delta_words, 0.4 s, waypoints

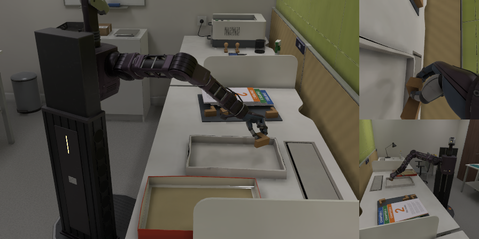R 328 729 1394, 35 77 -54, 84 0 54, 20, tips 13 22 105, 20 55 105, 6 54 106, -9 35 47, -18 35 43. Base. Camera 812, 0 42 91, 100 1 0

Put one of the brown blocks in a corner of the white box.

R right 5 down 1 near 93 cw 27 close 15t502523493i498490497m499487495r500500500l500500500 B500500500
